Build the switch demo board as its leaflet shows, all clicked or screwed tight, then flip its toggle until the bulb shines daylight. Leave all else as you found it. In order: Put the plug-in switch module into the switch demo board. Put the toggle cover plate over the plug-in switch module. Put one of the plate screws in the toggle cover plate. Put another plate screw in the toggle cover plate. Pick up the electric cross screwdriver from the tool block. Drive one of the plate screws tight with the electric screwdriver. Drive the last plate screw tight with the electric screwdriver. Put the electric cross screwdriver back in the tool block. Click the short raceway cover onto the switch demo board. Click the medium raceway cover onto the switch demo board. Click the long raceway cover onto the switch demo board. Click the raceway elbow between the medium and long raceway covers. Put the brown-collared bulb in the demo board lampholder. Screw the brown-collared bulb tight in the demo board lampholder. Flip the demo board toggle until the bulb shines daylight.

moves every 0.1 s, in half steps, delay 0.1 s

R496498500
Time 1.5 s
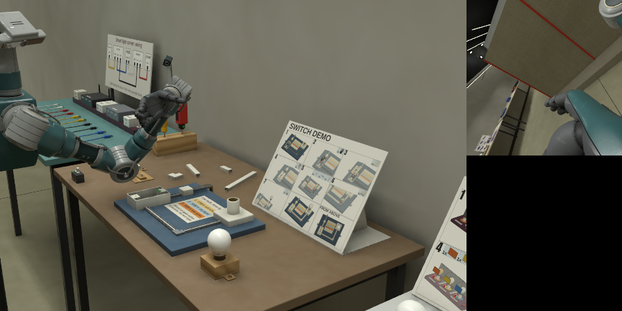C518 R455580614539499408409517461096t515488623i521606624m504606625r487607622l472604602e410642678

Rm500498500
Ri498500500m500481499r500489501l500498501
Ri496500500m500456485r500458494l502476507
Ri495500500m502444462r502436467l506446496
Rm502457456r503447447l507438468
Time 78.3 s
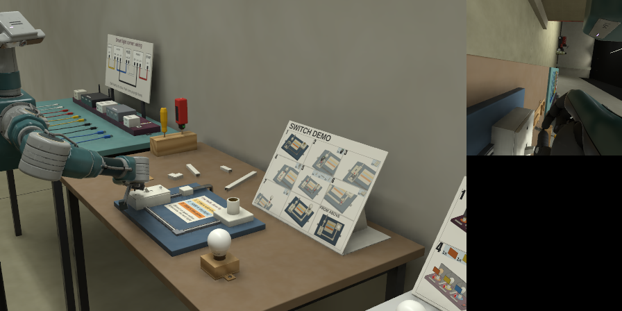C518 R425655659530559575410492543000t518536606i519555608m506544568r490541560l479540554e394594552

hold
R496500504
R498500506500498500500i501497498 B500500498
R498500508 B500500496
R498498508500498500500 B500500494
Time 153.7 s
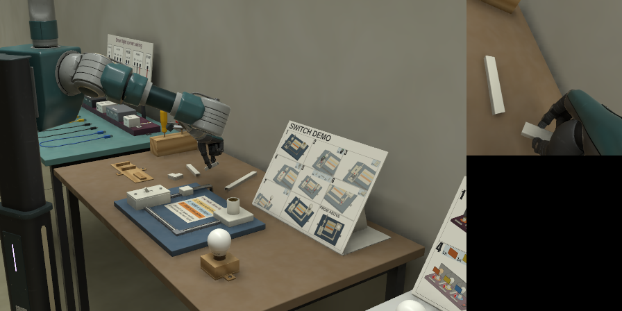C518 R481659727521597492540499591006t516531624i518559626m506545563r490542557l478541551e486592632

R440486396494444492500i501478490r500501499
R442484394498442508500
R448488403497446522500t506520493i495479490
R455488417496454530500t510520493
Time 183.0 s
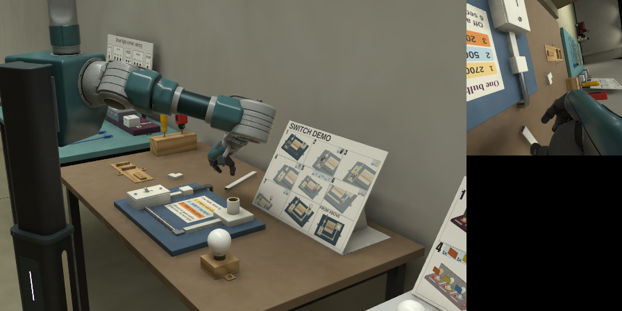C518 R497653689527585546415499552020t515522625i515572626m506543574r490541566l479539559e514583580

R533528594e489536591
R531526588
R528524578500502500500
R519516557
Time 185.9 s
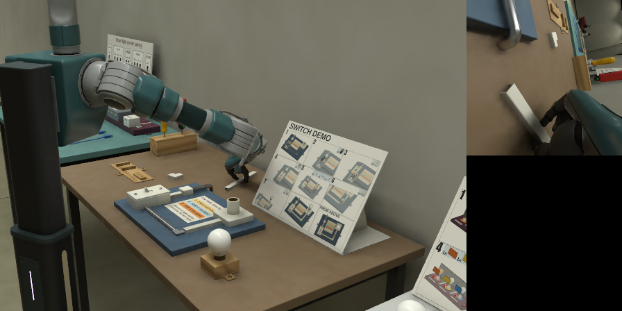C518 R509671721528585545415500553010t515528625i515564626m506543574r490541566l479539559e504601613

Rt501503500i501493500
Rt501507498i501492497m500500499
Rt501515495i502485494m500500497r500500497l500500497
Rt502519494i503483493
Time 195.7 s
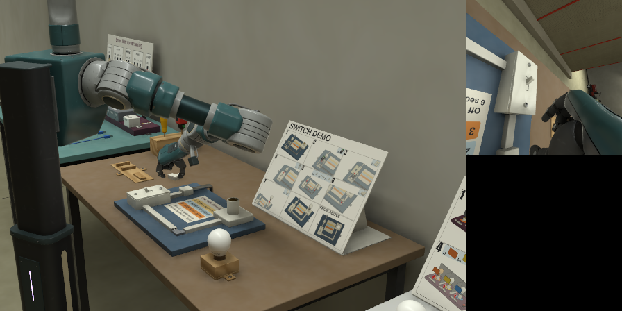C518 R451653683503586550401498510025t515519624i515574626m506544574r490540566l478539559e511592589

R493520616500546498500
R493520616500546498500
R493522616500546498500
R495522614500546498500
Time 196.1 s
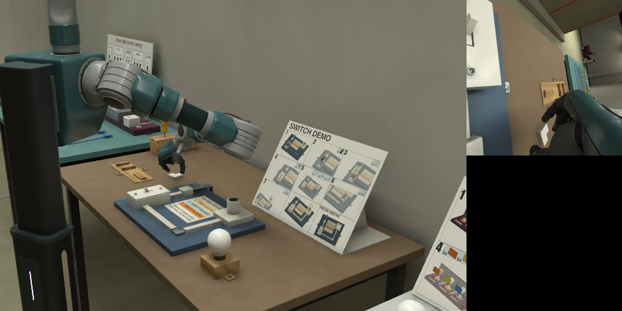C518 R451657708520587545409499542025t515519624i515574626m506544574r490540566l478539559e504604608

R496520610500544496500
R496520600500540496500
R496516574500530498500
R497510546500518498500
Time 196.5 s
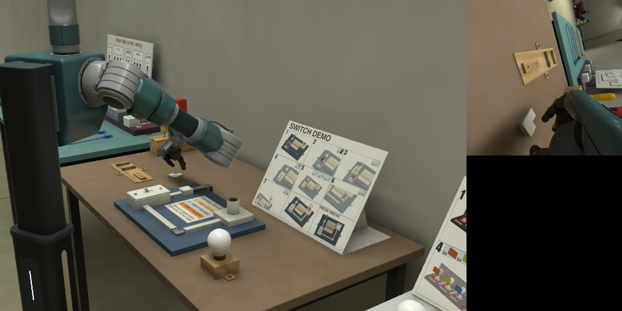C518 R450661729532587537425500566025t515519624i515574626m506544574r490540566l478539559e491612624

R499506520500510498500
R500502506
hold
hold
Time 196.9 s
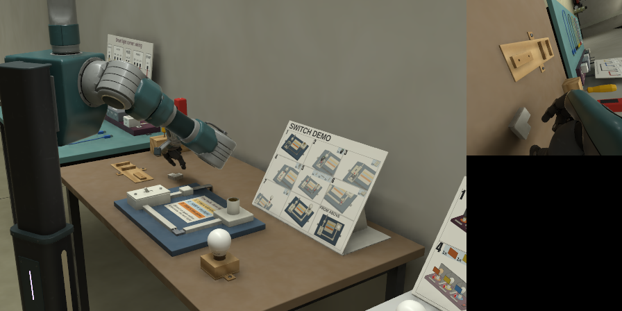C518 R450661732534587536428500569025t515519624i515574626m506544574r490540566l478539559e489613626

hold
hold
hold
R498502500
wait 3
R496506500
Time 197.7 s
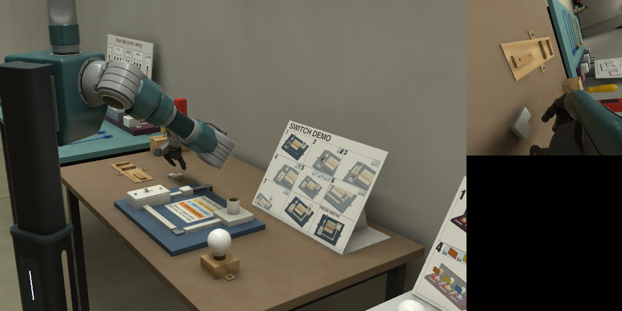C518 R451662732534587536428500569025t515519624i515574626m506544574r490540566l478539559e489614626

R496514502
R496522502
R496528504502498500500
R498530504
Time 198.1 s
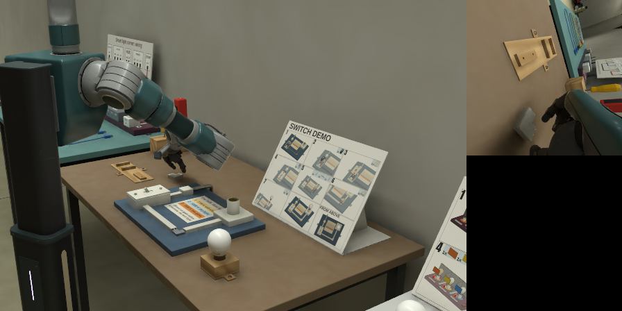C518 R450666733534587536428500569025t515519624i515574626m506544574r490540566l478539559e488615626

R500526504t500503500i500497500
R500518502t500505500i500494500
R500510500
R498504500t500504500i500494500
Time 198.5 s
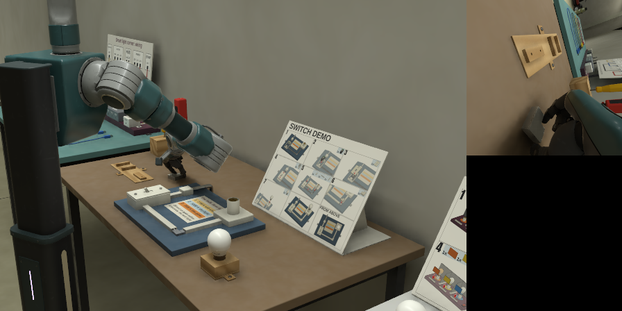C518 R451671734534587537427500568020t515523624i515571626m506544574r490540566l478539559e486616626

Rt500504500i500494500
Rt500504500i500494500
Rt500504500i500494500
Rt500504500i501494500
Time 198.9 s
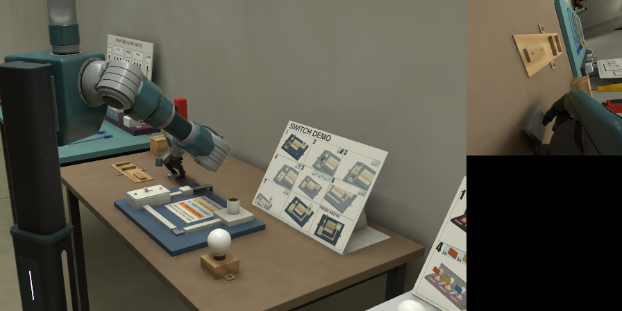C518 R451671734534587537427500568013t515527624i515565626m506544574r490540566l478539559e486616627

Rt500504499i501494498
Rt501512497i502488496m500500497r500500498l501500498
Rt502519494i503481493r500500497
Rt502521493i503482493m500500497l501501497
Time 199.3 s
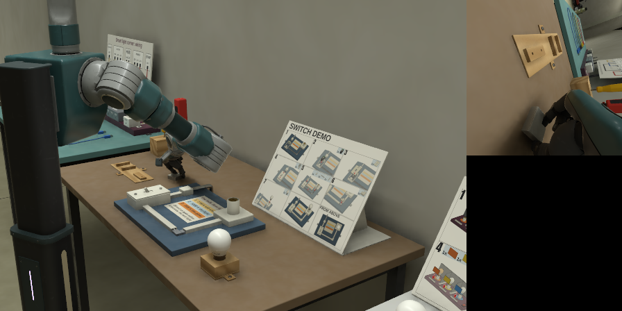C518 R451671734534587537427500568010t515528624i516562625m506544572r490540564l479539558e486616627

Rt502521494i503480493m500500497r500500497
Rm500500497r500500497l501500498
R498492498m500500497l500500498
R500480496m500500497r500500497l500500498
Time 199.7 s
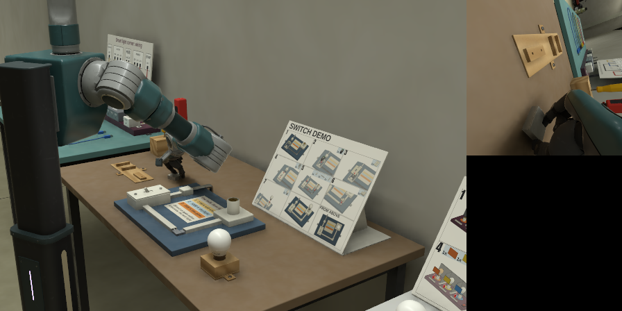C518 R451671734534587537427500568010t515528624i515562626m506544569r490540561l479540555e486616627

R505464482500498500500
R510454465500494500500m500500497r500501497l500501498
R520444439500492500500
R527440419498490500500m500500497l500501498
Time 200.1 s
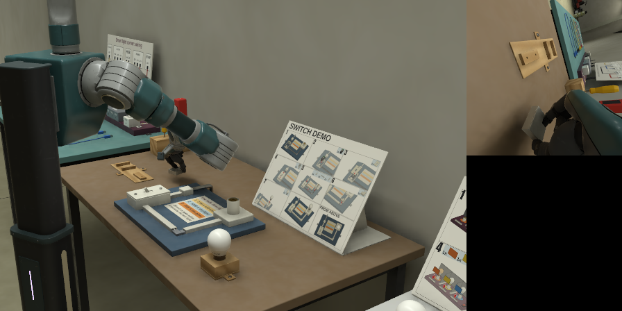C518 R453663729533587538425499566010t515528624i515562626m506544566r490540558l479540553e490614623

R529442414498488500500m500500497r499501498
R527446419500488500500
R520460437500490500500
R512474459498492500500m500501500r500502499l500501499
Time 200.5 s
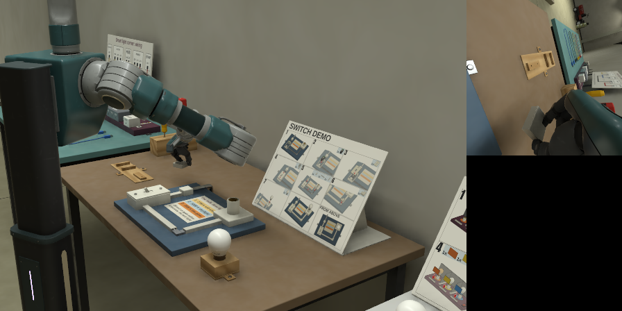C518 R459651711530586541420499560010t515528624i515562626m507544563r490541556l478541552e502605608

R503488482
R498496496
hold
hold
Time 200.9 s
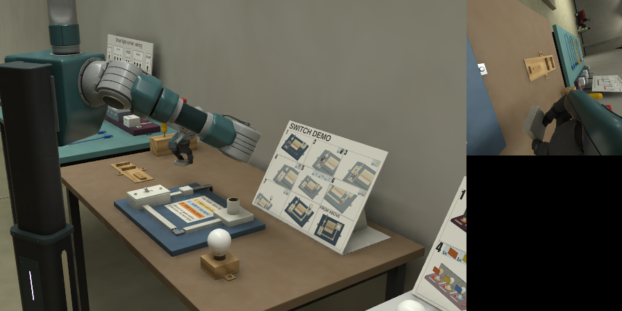C518 R460648707529587540418500558010t515528624i515562626m507545563r490543556l478542551e506602603

R498500498 B500500499
B496501492
B489503479
B481505464
B475508451
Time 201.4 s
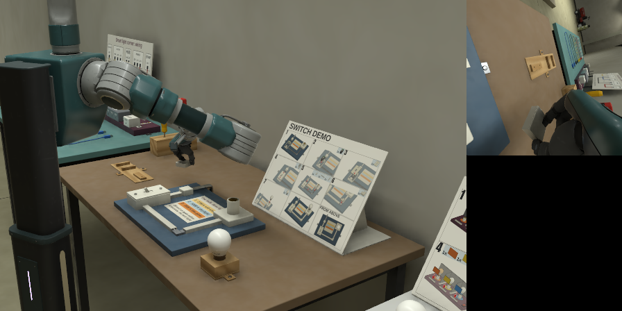C518 R463649704530587539420500560010t515528624i515562626m507545563r490543556l478542551e504602599

B470510441
B466511433
B463511429
B463512428
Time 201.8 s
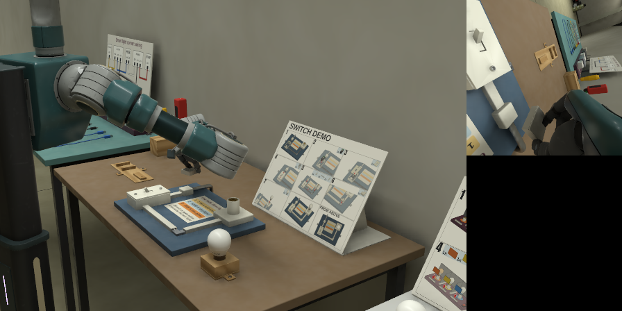C518 R471649677537587533434500575010t515528624i515562626m507545563r490543556l478542551e489602561

B464512429
B467511434
B471509443
B477507454
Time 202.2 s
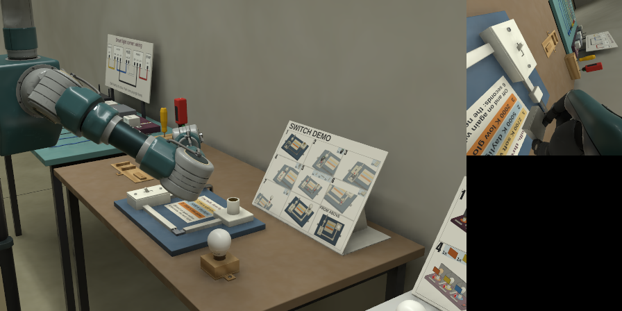C518 R473648650543587526449500586010t515528624i515562626m507545563r490543556l478542551e473602537

B483505466
B490503480
hold
hold
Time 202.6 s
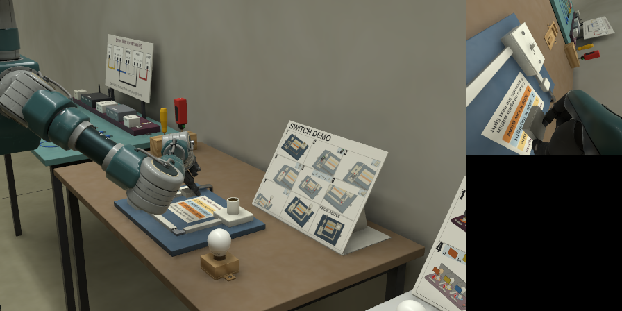C518 R473648634545587521459500591010t515528624i515562626m507545563r490543556l478542551e460602522

hold
hold
hold
hold
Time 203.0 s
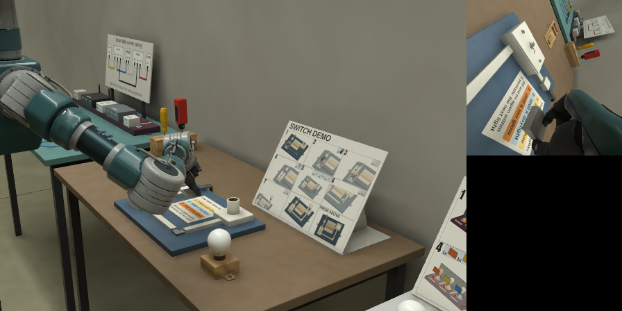C518 R473649635545587521458500591010t515528624i515562626m507545563r490543556l478542551e460602523

hold
hold
R493506486500498500500
R488514467500494500500
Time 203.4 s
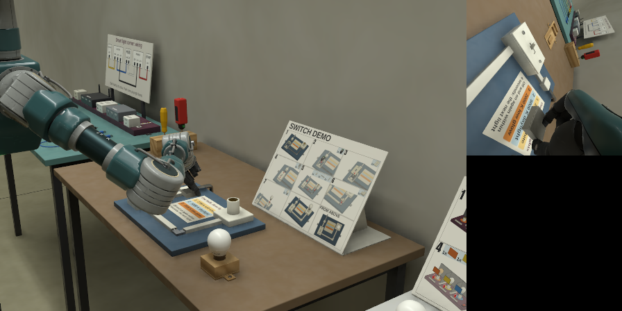C518 R473649635545587521458500591010t515528624i515562626m507545563r490543556l478542551e460602522

R482526439500492500500
R477536419500488498500
R475542410500486498500
R477540415500486500500
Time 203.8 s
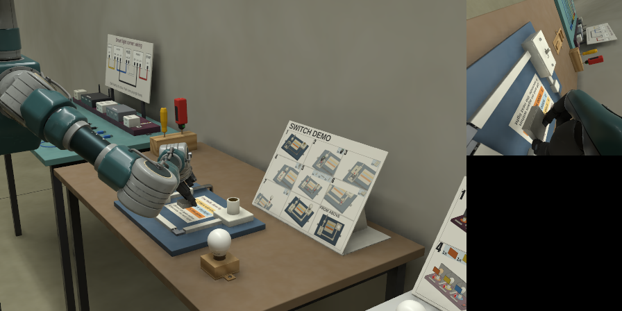C518 R470654623544587523453500588010t515529624i515562626m507545563r490543556l478542551e457598511

R482532435500490500500
R488520459500494500500
R491510481
hold
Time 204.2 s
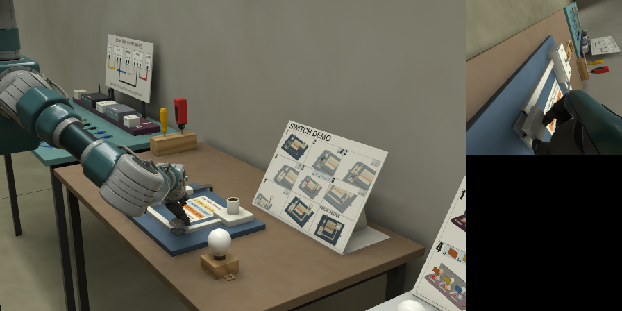C518 R467661608543586527446500584010t515529624i515562626m507545563r490543556l478542551e452592499

hold
hold
hold
R498504502500504502500
R500508504500506504500
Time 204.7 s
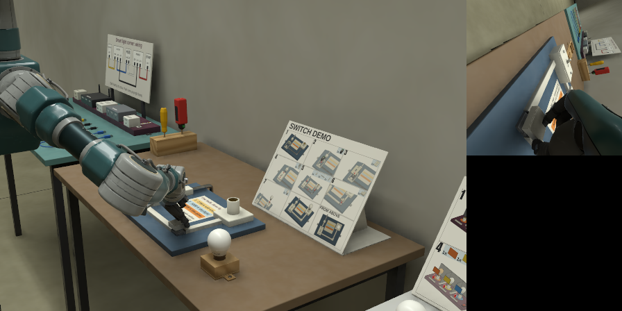C518 R466662608542587527446500584010t515529624i515562626m507545563r490543556l478542551e452592499

R500512502498506502500
R500510502
hold
hold
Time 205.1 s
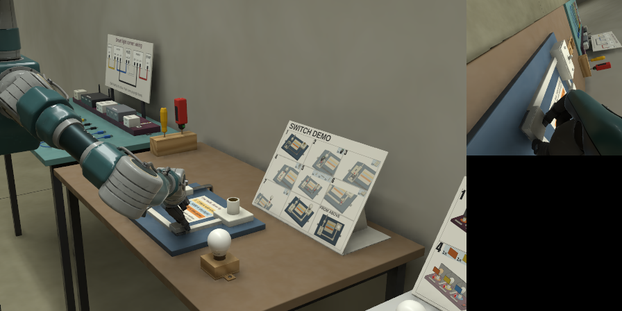C518 R467664608542587525449500586010t515529624i515562626m507545563r490543556l478542551e452594500

R496500500
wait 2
R498502500
R498506500
R496510500
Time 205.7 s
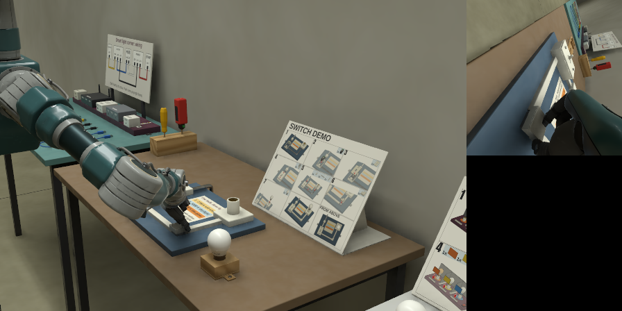C518 R467665608542587525449500586010t515529624i515562626m507545563r490543556l478542551e452594500

R496510500t501515496i503484495
R498506502t500505499i501495499
R498502502500502502500t500499500i500501500
Rt500499500
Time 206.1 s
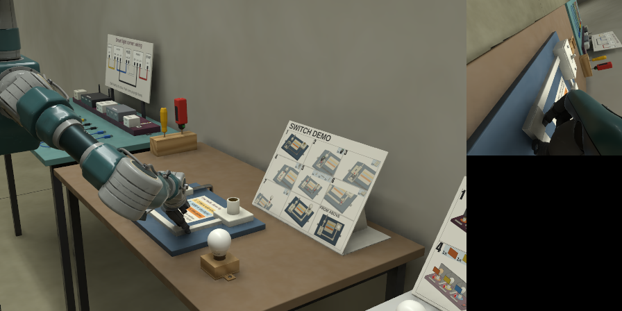C518 R467666608542587525449500586011t515528624i516563626m507545563r490543556l478542551e452595500

R496500500500500500500t500498500i499501500
Rt500498500i499502500
Rt500495500i500507500m500499502r500499501l500499501
Rt500491500i500511499m500501504r500499502
